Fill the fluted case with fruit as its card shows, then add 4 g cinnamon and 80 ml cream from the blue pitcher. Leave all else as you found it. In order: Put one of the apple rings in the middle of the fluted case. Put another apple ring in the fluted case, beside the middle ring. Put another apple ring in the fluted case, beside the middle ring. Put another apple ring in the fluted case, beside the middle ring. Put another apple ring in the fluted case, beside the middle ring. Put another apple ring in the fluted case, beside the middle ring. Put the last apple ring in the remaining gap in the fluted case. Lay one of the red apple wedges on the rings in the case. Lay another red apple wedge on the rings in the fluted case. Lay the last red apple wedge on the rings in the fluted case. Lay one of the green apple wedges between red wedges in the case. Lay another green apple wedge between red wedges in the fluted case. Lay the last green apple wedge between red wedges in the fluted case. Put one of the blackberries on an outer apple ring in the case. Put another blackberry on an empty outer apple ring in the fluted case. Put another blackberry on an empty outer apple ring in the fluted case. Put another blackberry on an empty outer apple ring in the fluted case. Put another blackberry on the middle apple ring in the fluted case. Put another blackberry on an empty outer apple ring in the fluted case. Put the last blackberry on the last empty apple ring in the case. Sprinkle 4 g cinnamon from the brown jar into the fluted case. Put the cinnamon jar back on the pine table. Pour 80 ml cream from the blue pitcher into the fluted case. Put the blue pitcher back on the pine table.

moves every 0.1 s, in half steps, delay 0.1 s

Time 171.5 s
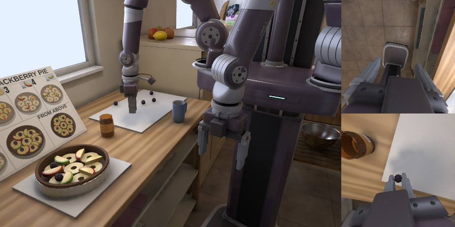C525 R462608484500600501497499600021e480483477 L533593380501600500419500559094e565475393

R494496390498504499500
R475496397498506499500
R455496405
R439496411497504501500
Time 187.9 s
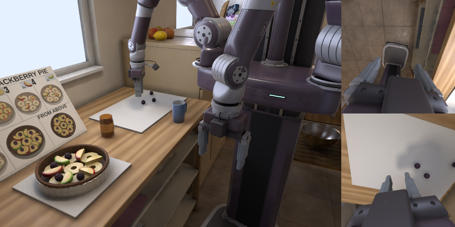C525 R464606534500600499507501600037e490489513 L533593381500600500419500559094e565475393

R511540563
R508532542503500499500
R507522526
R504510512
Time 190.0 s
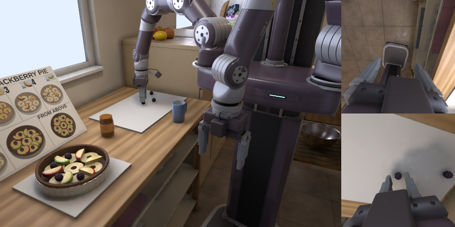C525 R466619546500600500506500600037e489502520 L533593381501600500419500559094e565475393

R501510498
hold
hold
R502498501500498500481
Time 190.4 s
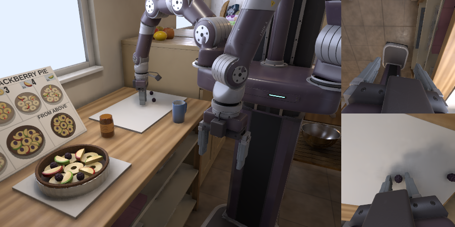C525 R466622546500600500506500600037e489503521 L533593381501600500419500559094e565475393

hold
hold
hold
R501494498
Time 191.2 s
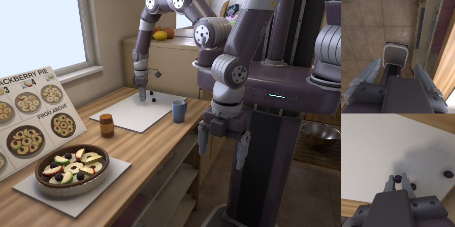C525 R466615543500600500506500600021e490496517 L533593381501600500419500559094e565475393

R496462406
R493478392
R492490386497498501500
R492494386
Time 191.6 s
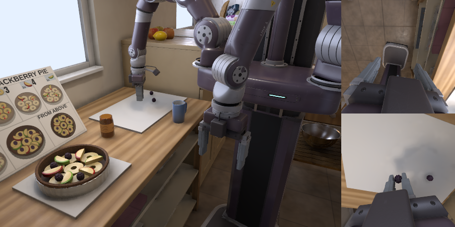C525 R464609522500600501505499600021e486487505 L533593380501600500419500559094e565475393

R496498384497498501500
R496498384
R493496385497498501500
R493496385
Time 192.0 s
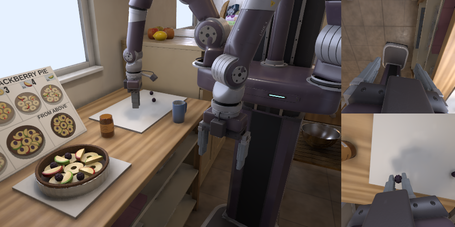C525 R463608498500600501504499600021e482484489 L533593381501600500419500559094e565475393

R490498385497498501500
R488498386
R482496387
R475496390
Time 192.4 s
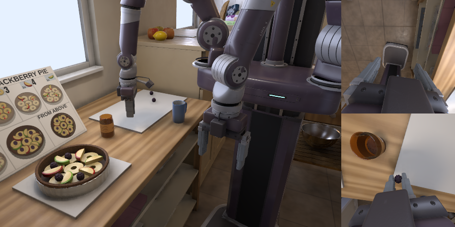C525 R459608474500600501503499600021e479483472 L533593380501600500419500559094e565475393

R467496391498498499500
R461496392
R455496395497498501500
R454496397
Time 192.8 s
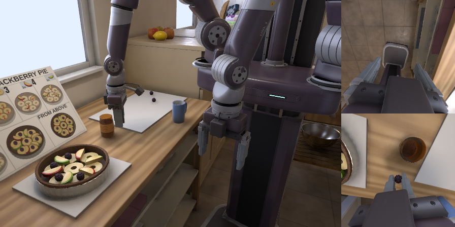C525 R452608455501600501502499600021e477484460 L533593380501600500419500559094e565475393

R453496398
R451496397499498502500
R450496399
R450496399
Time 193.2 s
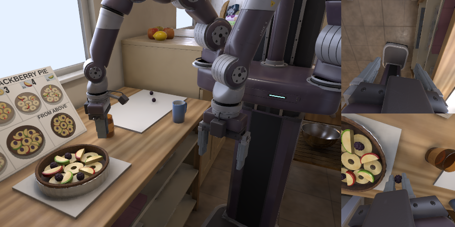C525 R440607431501600501501499600021e475491443 L533593380501600500419500559094e565475393

R453496401
R458498404
R465500416499498502500
R474502432
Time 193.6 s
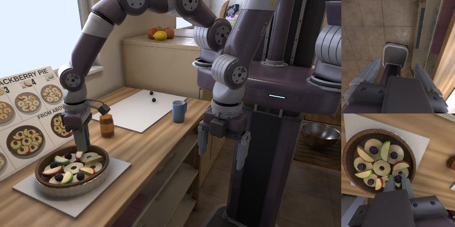C525 R431607411501600501500499600021e473499433 L533593380501600500419500559094e565475393

R482502452
R491502467
R497502483497498501500
hold
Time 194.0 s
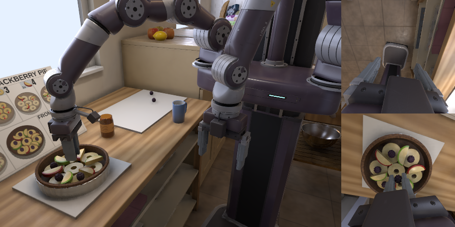C525 R428608404500600501500499600021e472504430 L533593380501600500419500559094e565475393

R501498498
hold
hold
hold
hold
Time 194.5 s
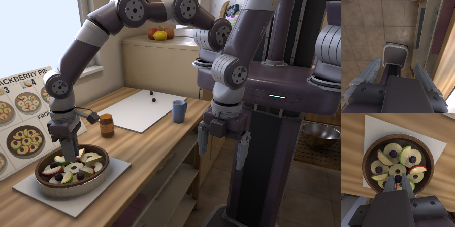C525 R427608403500600500499500600021e472504430 L533593380501600500419500559094e565475393

hold
R505496503
hold
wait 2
R504512501
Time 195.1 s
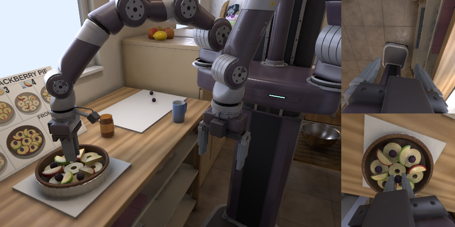C525 R428608403500600500499500600021e472504430 L533593380501600500419500559094e565475393

R504524501
R503522499
R502512501499500502514
R503504502499500502508
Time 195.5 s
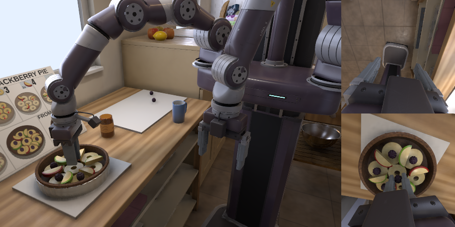C525 R428612403500600500499500600022e472507429 L533593380501600500419500559094e565475393

hold
hold
R503494499
R504476505
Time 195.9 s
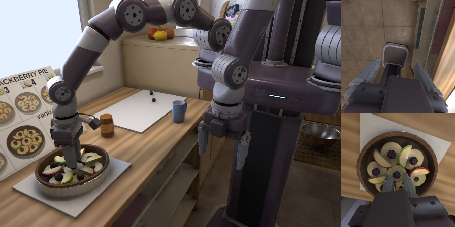C525 R428613404500600499499501600029e472507429 L533593380501600500419500559094e565475393

R508458513
R520448538
R531448564
R541462586
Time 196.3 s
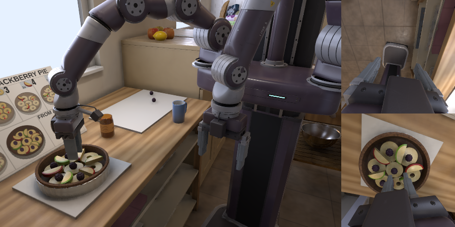C525 R430606407500600499499501600029e473499432 L533593380501600500419500559094e565475393

R546478596501500498508
R550492601
R551498604501498498500
R551498604
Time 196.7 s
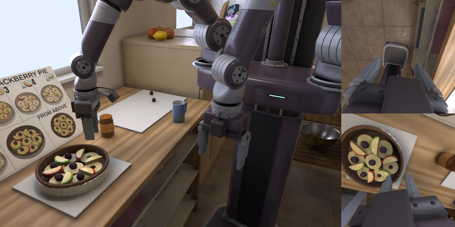C525 R439601427499600499499501600037e477487443 L533593380501600500419500559094e565475393

R550498606
R550498606
R549500603503498499500
R548500604
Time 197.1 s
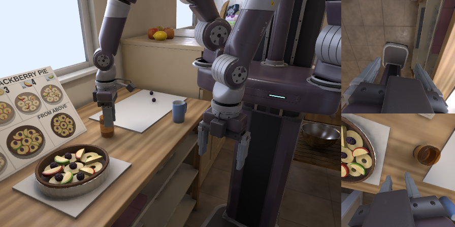C525 R448601448499600499498501600037e480480456 L533593380501600500419500559094e565475393

R546498608
R542498610
R539500610
R535500610501498498500
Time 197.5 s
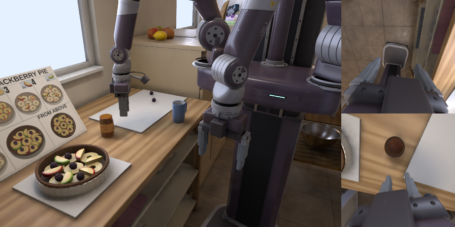C525 R458601473499600499497501600037e483477474 L533593380501600500419500559094e565475393

R532498613
R531498612
R530498614
R530498614
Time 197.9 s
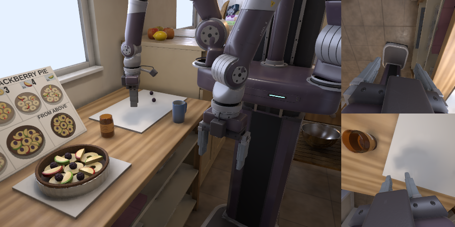C525 R464601494500600498496502600037e486477486 L533593380501600500419500559094e565475393

R530498614504500498500
R530498614
R531500612503498499500
R529508611
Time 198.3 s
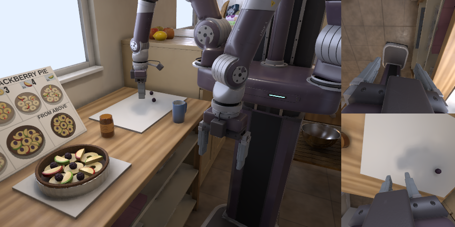C525 R470601520500600499496501600037e493480505 L533593381501600500419500559094e565475393

R530516609
R531528605
R529538594
R524542579
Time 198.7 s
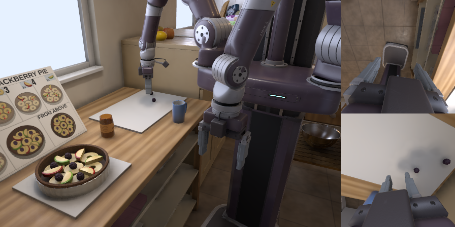C525 R476605542499600499495501600037e498488518 L533593381500600500419500559094e565475393

R520538559503498499500
R515530542
R511522527
R506512513503500499500
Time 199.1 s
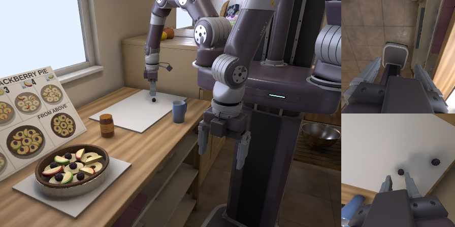C525 R479613554500600499494501600037e499496525 L533593381500600500419500559094e565475393

hold
hold
hold
hold
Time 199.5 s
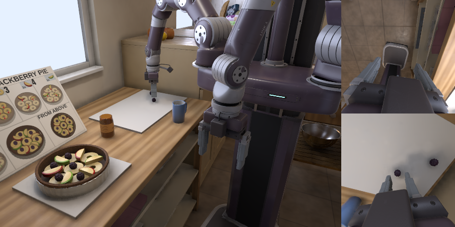C525 R480614555500600500495500600037e499497525 L533593381501600500419500559094e565475393

hold
R499500497
hold
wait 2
R499510497
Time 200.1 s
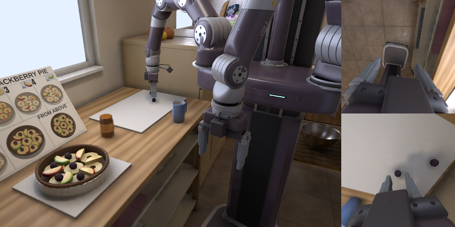C525 R479614555500600500495500600037e499497525 L533593381501600500419500559094e565475393

R499522497
R499526497
R501524498
R501518498
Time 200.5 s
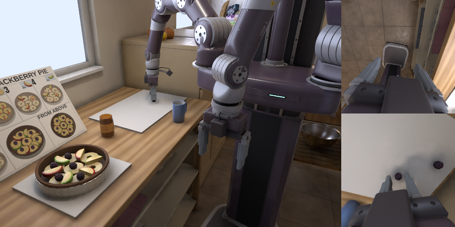C525 R479620554500600500495500600037e498501526 L533593381501600500419500559094e565475393

R501510498
hold
hold
R501498498500500500481
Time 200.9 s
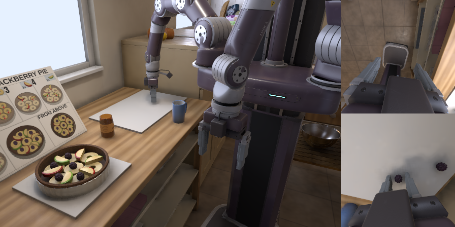C525 R479621554500600500495500600037e498503526 L533593381501600500419500559094e565475393

hold
hold
R503498499500500500495
R501494498
R502478497
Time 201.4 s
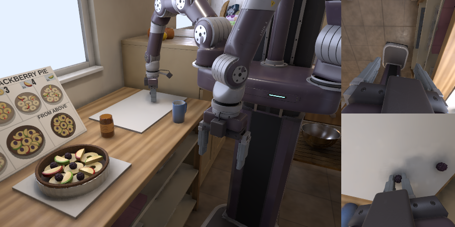C525 R479621554500600500495500600021e498502526 L533593381501600500419500559094e565475393

R501456491
R497434476
R493422457500498500500
R486432431
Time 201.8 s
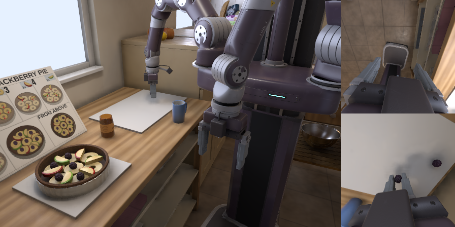C525 R478611551500600501494499600021e499491521 L533593381501600500419500559094e565475393

R482454408498498499500
R478476393497496501500
R476490388497496501500
R476498388
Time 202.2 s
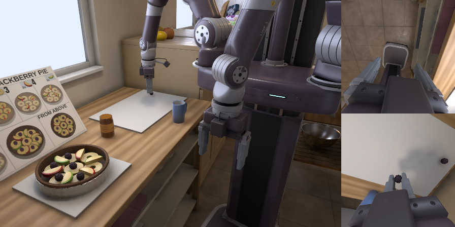C525 R475603535500600501492499600021e496483511 L533593381501600500419500559094e565475393

R478500389497498501500
R476500388497496501500
R478500386497496501500
R476498388
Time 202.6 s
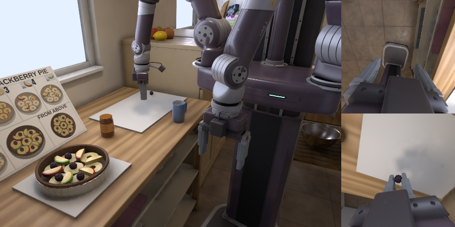C525 R469603509500600501490499599021e489479494 L533593381501600500419500559094e565475393

R474498388497498501500
R469500388497496501500
R466500388
R463498391497498501500
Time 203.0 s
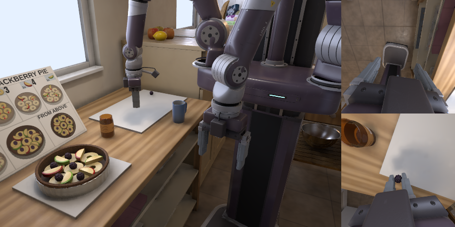C525 R463603486501600501488499599021e483479478 L533593380501600500419500559094e565475393

R460498394497496501500
R458498395
R458498395
R455498395498498503500
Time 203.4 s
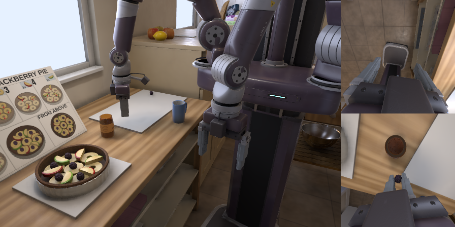C525 R454603463501600501486499599021e480480462 L533593380501600500419500559094e565475393

R456500396499496502500
R456498396497496501500
R456500396
R459504400497498501500
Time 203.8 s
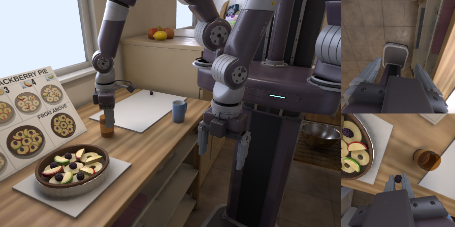C525 R445603442501600501484499599021e477485449 L533593380501600500419500559094e565475393

R461508404499496502500
R467512416
R475516433
R483516453497498501500
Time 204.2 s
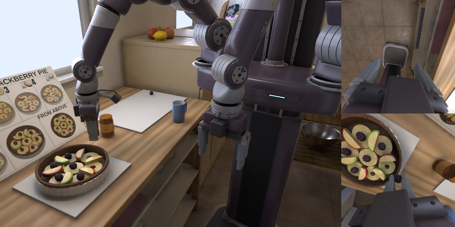C525 R437605423501600501482499598021e475493439 L533593380501600500419500559094e565475393

R491512470
R497506483499498502500
hold
hold
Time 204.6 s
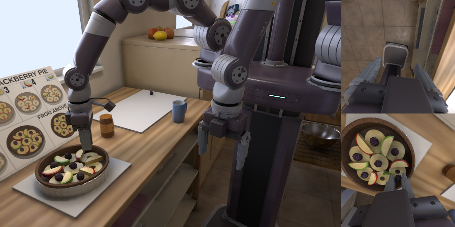C525 R435608417500600500481500598021e474496437 L533593380501600500419500559094e565475393

R502498501
hold
hold
hold
hold
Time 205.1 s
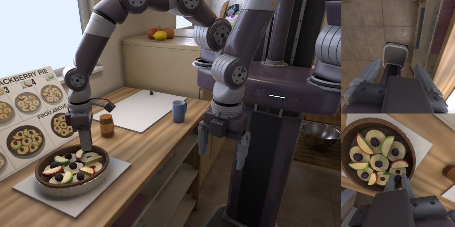C525 R434608417500600500481500598021e474496437 L533593380501600500419500559094e565475393

hold
R504496501
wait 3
R506514499
R507528500
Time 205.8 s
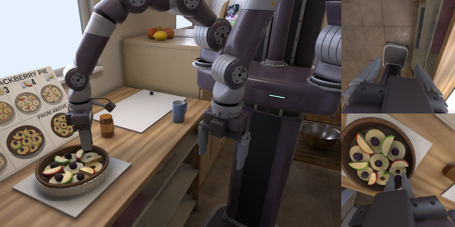C525 R435608417500600500481500598021e474497436 L533593380501600500419500559094e565475393

R506524499
R504512501499500502514
R504502501499500502508
R502494501
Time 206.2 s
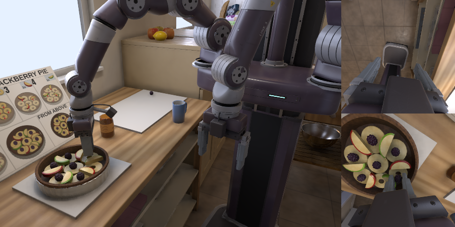C525 R435613417500600500481500598033e473499436 L533593380501600500419500559094e565475393

R503476502
R505456511
R509440533
R517434557
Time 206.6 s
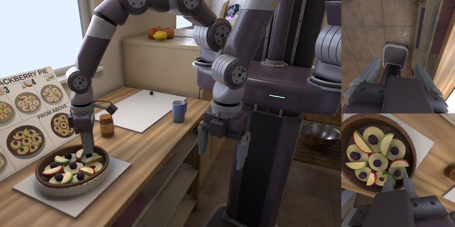C525 R436607419500600500481500598029e475492439 L533593380501600500419500559094e565475393

R522450582
R526470602501498498508
R527486610
R529494611
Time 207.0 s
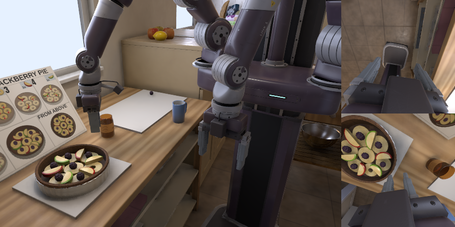C525 R440598437500600499480501598037e478482451 L533593380501600500419500559094e565475393

R529498611
R529498611
R531500612
R531500615
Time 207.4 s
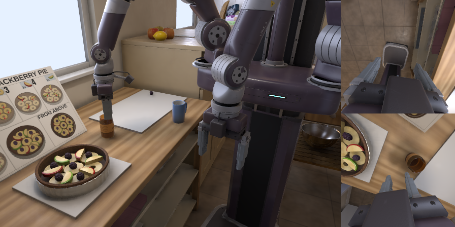C525 R445597460500600499480501598037e480479465 L533593380501600500419500559094e565475393

R530498614
R530498614503498499500
R529498611
R529498611
